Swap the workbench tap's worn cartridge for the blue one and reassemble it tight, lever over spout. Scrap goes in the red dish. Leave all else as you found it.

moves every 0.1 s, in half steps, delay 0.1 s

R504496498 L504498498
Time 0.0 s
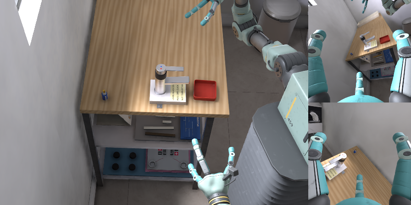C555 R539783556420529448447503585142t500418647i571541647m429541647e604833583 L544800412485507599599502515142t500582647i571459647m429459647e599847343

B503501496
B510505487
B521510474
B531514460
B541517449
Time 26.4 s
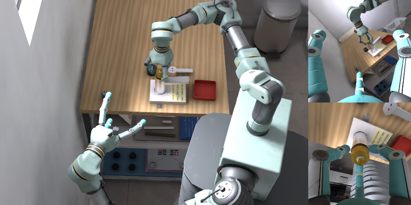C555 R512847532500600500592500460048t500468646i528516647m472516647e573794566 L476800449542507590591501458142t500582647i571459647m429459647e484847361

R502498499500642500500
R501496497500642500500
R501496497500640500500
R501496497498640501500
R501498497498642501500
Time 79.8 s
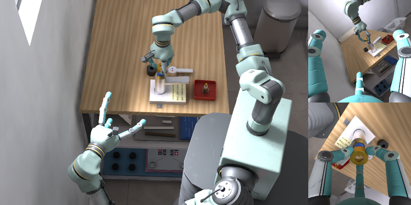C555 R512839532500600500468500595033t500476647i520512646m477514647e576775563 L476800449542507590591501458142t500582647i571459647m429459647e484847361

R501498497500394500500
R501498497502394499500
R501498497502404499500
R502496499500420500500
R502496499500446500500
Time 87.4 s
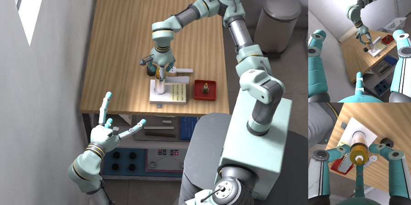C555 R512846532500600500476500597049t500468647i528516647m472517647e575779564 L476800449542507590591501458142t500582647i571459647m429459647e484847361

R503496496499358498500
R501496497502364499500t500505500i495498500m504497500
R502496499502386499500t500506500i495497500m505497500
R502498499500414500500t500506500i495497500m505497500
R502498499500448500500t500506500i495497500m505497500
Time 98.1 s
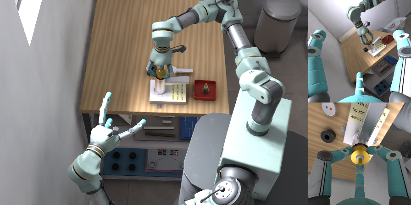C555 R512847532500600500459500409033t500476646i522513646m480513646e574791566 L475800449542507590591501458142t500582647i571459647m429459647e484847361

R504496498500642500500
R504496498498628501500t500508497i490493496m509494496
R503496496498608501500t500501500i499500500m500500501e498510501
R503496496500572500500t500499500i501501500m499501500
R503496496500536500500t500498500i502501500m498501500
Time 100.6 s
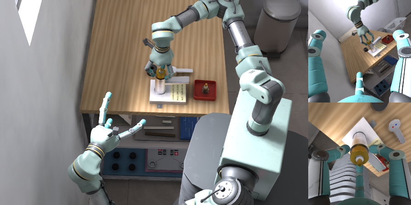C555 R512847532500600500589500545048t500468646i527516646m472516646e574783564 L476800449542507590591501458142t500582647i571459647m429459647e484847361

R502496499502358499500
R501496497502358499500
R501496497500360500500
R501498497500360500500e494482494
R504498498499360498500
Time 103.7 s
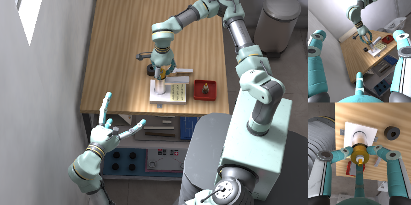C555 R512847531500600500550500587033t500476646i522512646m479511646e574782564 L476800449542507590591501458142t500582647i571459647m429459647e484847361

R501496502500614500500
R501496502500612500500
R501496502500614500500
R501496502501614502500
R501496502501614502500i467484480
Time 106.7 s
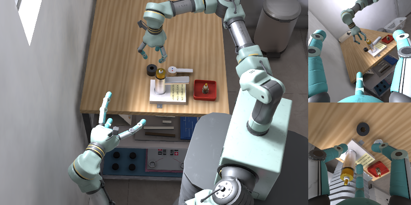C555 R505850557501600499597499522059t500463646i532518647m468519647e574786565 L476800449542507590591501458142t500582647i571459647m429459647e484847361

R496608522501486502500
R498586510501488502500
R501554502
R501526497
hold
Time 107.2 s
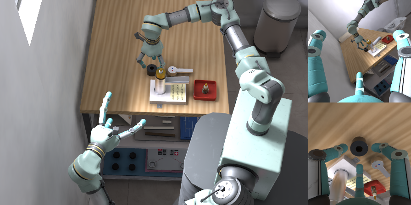C555 R504870562501600500595499531059t500463646i532518647m468519647e572795565 L476800449542507590591501458142t500582647i571459647m429459647e484847361

hold
hold
R499506498
R499516498
R497526499
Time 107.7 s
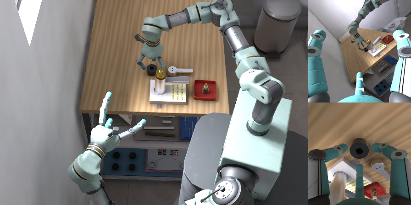C555 R504872561501600500595499531059t500463646i532518647m468519647e572795565 L476800449542507590591501458142t500582647i571459647m429459647e484847361

R497528499
R499526498
R501520497t500503500i496498500m503498500
R502512499t500504500i495498500m504497500
R504506498t500504500i495497500
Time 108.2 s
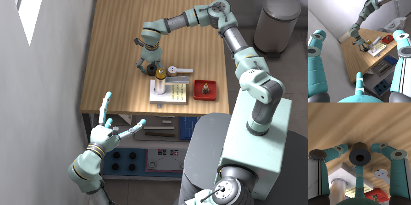C555 R503877562501600500595499531053t500465646i530517647m470518646e571798565 L476800449542507590591501458142t500582647i571459647m429459647e484847361

Rt500504500i495497500m504497500
Rt500504500i495497500m504498500
Rt500504500i495497500m504498500
Rt500504501i499500500m500501500
Rt500503499i494497498m505497498
Rt500509497i486492494m514492495
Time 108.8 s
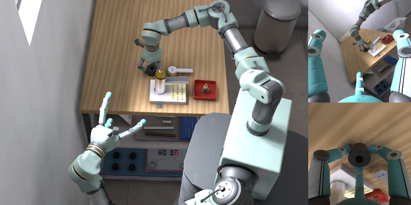C555 R503878562501600500595499531045t500470647i525515647m472516647e571798565 L476800449542507590591501458142t500582647i571459647m429459647e484847361

R501488497t500514494i479487490m521488491
R501472497t500515494i479488490m521488491
R501442497501504502500
R502412495501510502500i480489490
R505384488500516500500
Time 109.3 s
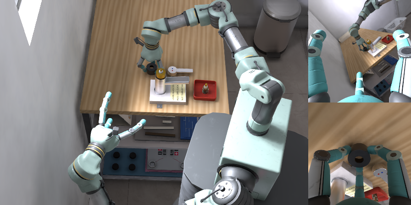C555 R503873562500600500595500530041t500471646i524514646m474515646e572795566 L475800449542507590591501458142t500582647i571459647m429459647e484847361

R508368477500518500500
R512364462500518500500
R516366449500518500500e507436492
R522376430500518500500
R527388414499518498500
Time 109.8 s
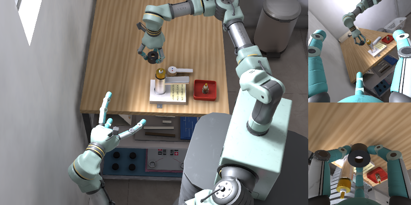C555 R505846555499600500599501517041t500471646i523514646m474515646e576783565 L476800449542507590591501458142t500582647i571459647m429459647e484847361

R530410398499518498500
R532434393499518498500
R530468403500518500500
R523500427500518500500
R515526456500518500500
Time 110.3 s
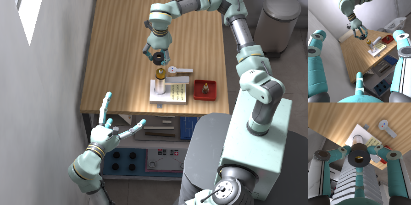C555 R511831535500600500600500504041t500471646i523514646m474515646e575777563 L476800449542507590591501458142t500582647i571459647m429459647e484847361

R508540480499514498500
R503536494
R501522497
hold
hold
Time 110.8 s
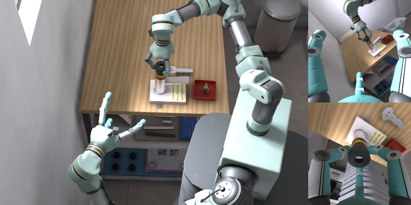C555 R512838532501600500600499496041t500471646i523514646m474515646e574780564 L475800449542507590591501458142t500582647i571459647m429459647e484847361

hold
R504500498t500519491i476486487m525486487
R504506500t500530484i464479475m538479475
R504514500t500534480i459476468m542476468
R502522499i459476467m542475467
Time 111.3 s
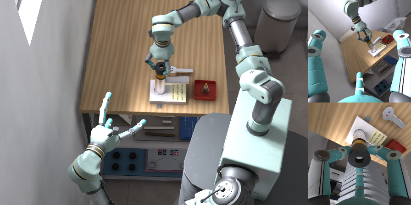C555 R512839532500600500600500497040t500473645i523514646m475515646e575781564 L476800449542507590591501458142t500582647i571459647m429459647e484847361

R501526497
R503530496
R503530496
R504530498
R503528496
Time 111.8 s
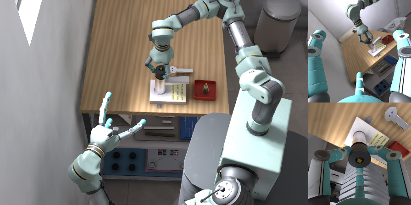C555 R512845532500600500600500496040t500473645i523514646m475515646e574784565 L475800449542507590591501458142t500582647i571459647m429459647e484847361

R503526496
R503526496500498500500
R505532497
R504538498
R504544498499500498500m541476470
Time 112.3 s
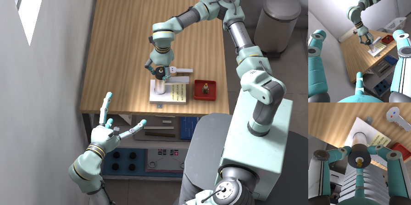C555 R512847532499600501600501497039t500472644i523513645m476515644e574786565 L476799449542507590591502458142t500582647i571459647m429459647e484847361

R504544498
R504532498t500526488i466481479m531479481
R505512497t500509497i487493495m511490496
R505496497t500499500i500500501m499498500
R504486498t500498500i501501500m497499500
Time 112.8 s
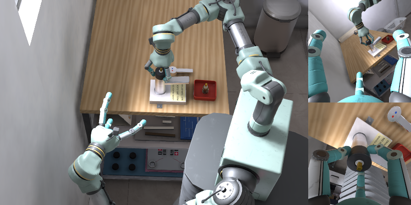C555 R512849532499600500600501496042t500471645i525512646m477518645e574787565 L476800449542507590591501458142t500582647i571459647m429459647e484847361

R504482498t500497500i501502500m497500500
R503482496t500497500i502502500m497500500
Rt500494501i506505500m494500501
Rt500496501m494501501
Rt500497501
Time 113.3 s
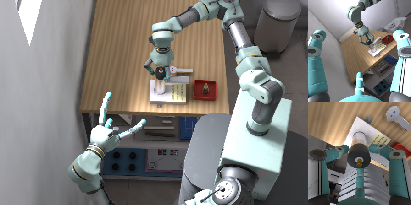C555 R513847532500600500600500497054t500464645i530517646m470518646e574785565 L476799449542507590591502458142t500582647i571459647m429459647e484847361

Ri502502501
Rt500499501
R502490499
R502474499m499500501
R502454499
R501434497
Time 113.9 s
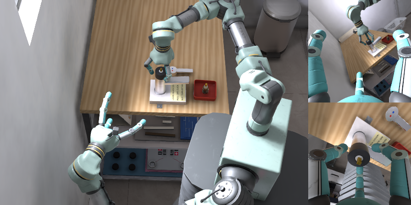C555 R512844532500600500600500497059t500463647i532519647m467519647e575784565 L476800449542507590591501458142t500582647i571459647m429459647e484847361

R504430503
R507438510
R518460529t500503499i496497499m504497499
R532484556t500511497i485491495m515491495
R544512579t500505499i494496498m507496498
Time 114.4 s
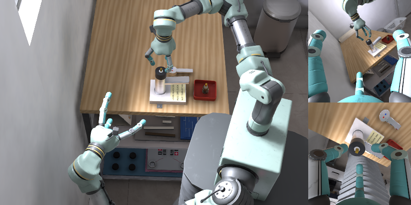C555 R514833536500600500600500497049t500467645i528516646m472516646e579780565 L475800449542507590591501458142t500582647i571459647m429459647e484847361

R550538594500502500500t500498501i503501501m498501501e571526515
R550562594t500495502e566536513
R545582585i505503502
R539598570
R530608557
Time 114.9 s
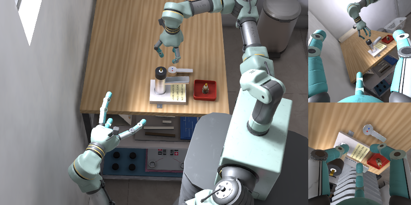C555 R524847555500600499600500496053t500465647i530517647m471517646e593788568 L476800449542507590591501458142t500582647i571459647m429459647e484847361

R523614540
R516612526
R509600513
R505576504
R502548499
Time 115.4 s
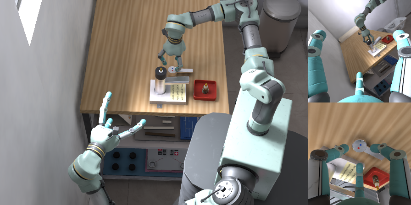C555 R527870562500600500600500496053t500465647i530517647m470517646e596796569 L476800449542507590591501458142t500582647i571459647m429459647e484847361

hold
R501506497
hold
hold
hold
R501510497
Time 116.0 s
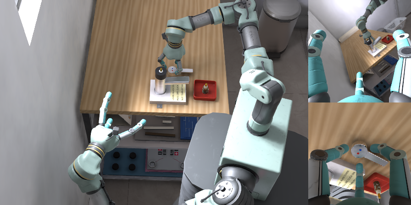C555 R527873562500600500600500496053t500465647i530517647m470517646e595797569 L476800449542507590591501458142t500582647i571459647m429459647e484847361

R499522498
R499530498500498500500
R499528498t500504500i496498500m503498500
R501518497t500505500m504498500
R503510496t500505500i495497500m504498500
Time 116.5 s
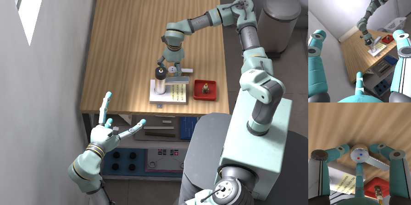C555 R527879562500600500600500497047t500468647i528516647m472516646e594799569 L476800449542507590591501458142t500582647i571459647m429459647e484847361

Rt500505500i495497500m504498500
Rt500505500i495497500m504498500
Rt500505500i495497500m504498500
Rt500501500i499500500m504498500
Rt500505498i494496497m505497498
Rt500513495i483490492m515491493
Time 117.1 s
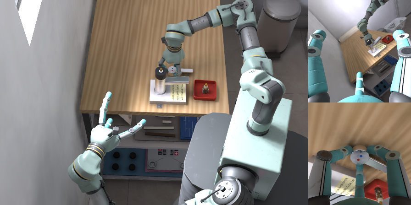C555 R527879562500600500600500497038t500473647i523513647m477514647e594799569 L476800449542507590591501458142t500582647i571459647m429459647e484847361

R502490499t500516493i479488489m519489490
R502474499i480489490
R501448497
R500420496
R497396490t500515493i480488489m520489490e504464498
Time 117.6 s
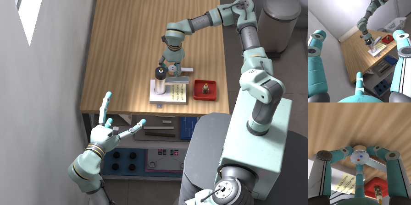C555 R527875562500600500600500497035t500475646i522513646m478513646e595797569 L476800449542507590591501458142t500582647i571459647m429459647e484847361

R493378483t500517492i477486487m522487488
R488372473t500519491i475485485m525486486
R484372461t500520491i474484484m526485485
R476380447
R470388434
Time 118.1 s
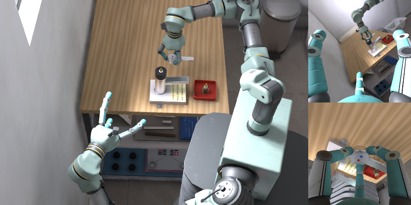C555 R524850557499600500600501497034t500476646i522513646m478513646e594789568 L476800449542507590591501458142t500582647i571459647m429459647e484847361

R462400420
R456416408
R456438403
R458466407
R468492426
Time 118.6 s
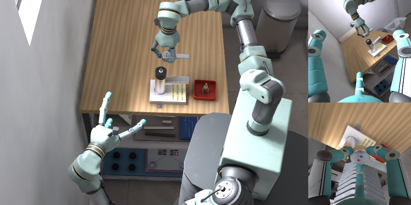C555 R516832540500600500600500497034t500476646i522513646m478513646e580779565 L475800449542507590591501458142t500582647i571459647m429459647e484847361

R479512452
R491516475
R499512489
hold
hold
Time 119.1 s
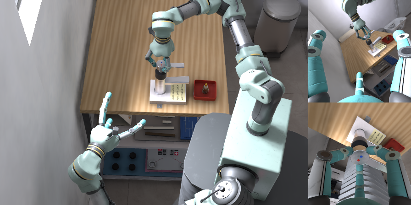C555 R512835532500600500600500497034t500476646i522513646m478513646e575780564 L476800449542507590591501458142t500582647i571459647m429459647e484847361

hold
R501504497t500524488i469482480m530482480
R501512497500502500500t500533481i460476468m539477468e492500497
R501522497t500534479i459476465m540476466
R501526497
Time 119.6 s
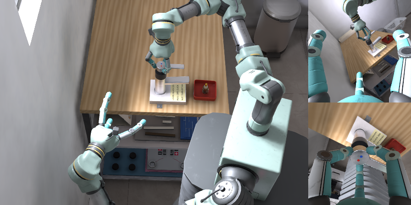C555 R512837532500600500600500496033t500476646i521512646m478513645e575780564 L476800449542507590591501458142t500582647i571459647m429459647e484847361

R501528497
R501526497
R503526496
R503528496
R504536498
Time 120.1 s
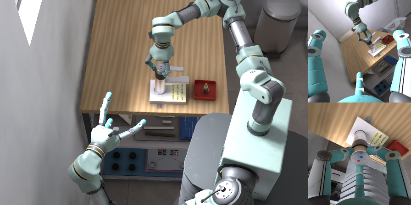C555 R512841531499600500600501496033t500476645i521513645m479513645e574782564 L476799449542507590591502458142t500582647i571459647m429459647e484847361

R504540498
R502540499i459476467m539476469
Rt500527486i467481479m531481480
R504526498t500510497i487492496m512493496
R504512498t500499500i499500501m500500501
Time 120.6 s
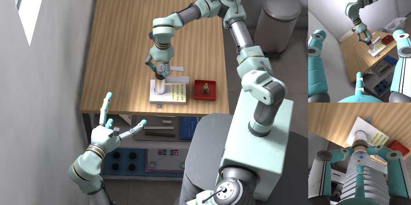C555 R512841531499600500600501496033t500476645i523513644m480513644e574782564 L476800449542507590591502458142t500582647i571459647m429459647e484847361

R504504498t500498500i501500501m498500501
R504498498t500497500i501501501m497501501
R504494498t500496500i502501501m497501501
R504494498t500493500i505503501m494502501
Rt500494501i506503502m493503502
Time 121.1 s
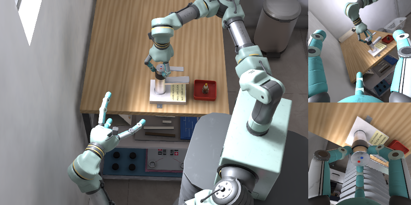C555 R512841532500600500600500496044t500470645i526515646m475515645e574782564 L475800449542507590591501458142t500582647i571459647m429459647e484847361

Rt500496501i504502501m495502501
Rt500498501
hold
R502488499t500499500
R504474498504500503500
R503456496508500511500
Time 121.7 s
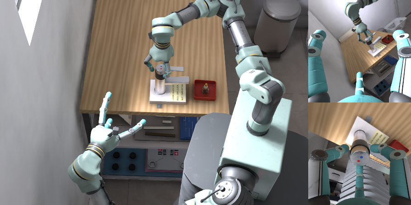C555 R512840532500600500600500496053t500466647i530517647m470517646e575781564 L475800449542507590591501458142t500582647i571459647m429459647e484847361

R503440496516500521500
R496430505523500531500
R485426515525500534500
R470432529527500538500
R454440545527500538500
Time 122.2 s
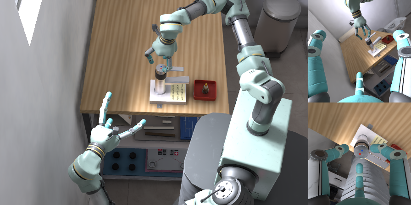C555 R510828533482598513598519497053t500465646i530517647m470517646e580777564 L476800449542507590591502458142t500582647i571459647m429459647e484847361

R443454555527500538500
R442470558527500538500
R451486549527500538500
R467498536527500538500
R481502519523500531500
